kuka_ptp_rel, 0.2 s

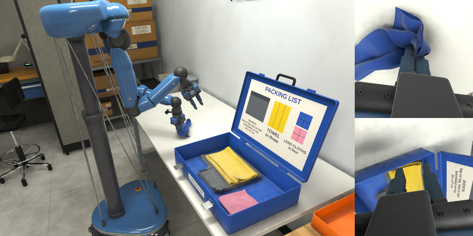R joints 14 -3 131 7 -104 -102, 454 -286 300, 42 1 -91, 91 2 42, 32. L joints -45 15 64 -6 -79 -23, 402 -80 42, 7 6 -100, -93 -36 -9, 6. Torso joints 836. Base. Camera -101 -1467 850, 30 85 -43, 93 -37 -7

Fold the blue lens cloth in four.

L: PTP_REL {A1 0.00, A2 0.22, A3 -0.91, A4 -0.03, A5 0.68, A6 0.05}
L: GRIP(25.3)
